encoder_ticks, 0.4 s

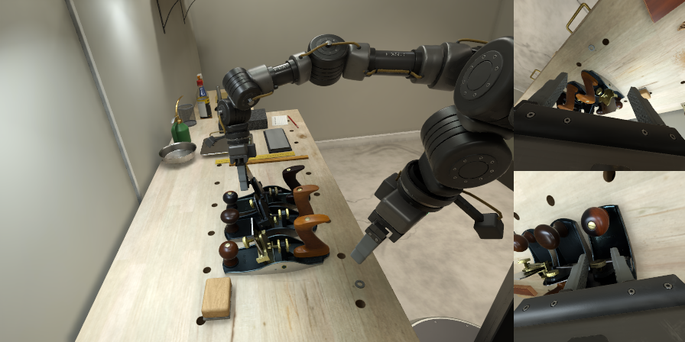R joints 100 16 -125 42 -65 47 -53, 687 -253 80, -3 31 -95, -7 -95 -31, 37. L joints 120 31 -105 129 -58 5 136, 457 113 182, 21 -30 -93, 82 57 0, 100. Torso joints 747. Camera 646 469 543, 0 -86 -51, -99 5 -9
3189,2230,624,2528,1306,2580,1443,37,3410,2400,851,3516,1385,2102,3591,100,747

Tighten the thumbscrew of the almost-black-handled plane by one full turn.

3216,2044,406,2498,1244,2530,1411,0,3411,2398,851,3516,1385,2102,3593,100,747
